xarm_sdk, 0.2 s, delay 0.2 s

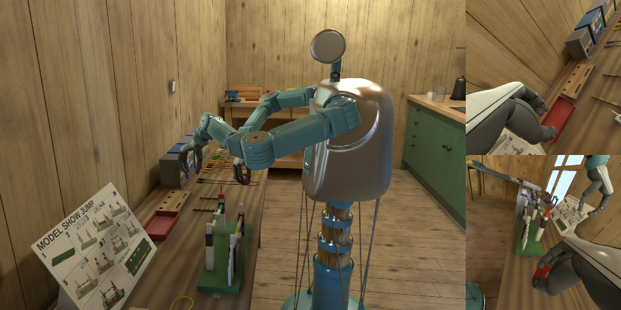R 389 -66 152, -27 17 -95, 55 84 -1, 17, tips 15 30 124, 20 62 125, 4 62 125. L 581 120 261, 0 1 -100, -94 34 1, 33, tips 15 -23 124, 21 -71 125, 4 -71 125. Base. Camera 242 1380 725, 13 -94 -30, -99 -14 -1
right.set_servo_cartesian([388.7, -65.9, 151.7, -179.7, -18.4, 146.7])
right.set_gripper_position(150)
right.move_thumb(14.5, 30.0, 124.2)
right.move_index(20.5, 62.1, 125.0)
right.move_middle(3.7, 61.9, 125.3)
left.set_servo_cartesian([581.2, 119.8, 260.5, 179.7, 0.3, -109.7])
left.set_gripper_position(291)
left.move_thumb(14.7, -22.8, 124.3)
left.move_index(20.7, -70.6, 125.4)
left.move_middle(4.3, -70.6, 125.3)
base.move(0.0, 0.0, 0.0)

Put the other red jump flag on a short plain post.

right.set_servo_cartesian([387.2, 5.4, 164.0, -180.0, -18.4, 130.5])
right.set_gripper_position(21)
right.move_thumb(15.4, 45.1, 120.0)
right.move_index(20.2, 52.6, 122.1)
right.move_middle(4.0, 56.3, 123.2)
left.set_servo_cartesian([581.1, 119.8, 260.3, 179.6, 0.2, -109.7])
left.set_gripper_position(290)
left.move_thumb(14.8, -22.5, 124.3)
left.move_index(20.7, -70.6, 125.3)
left.move_middle(4.3, -70.2, 125.2)
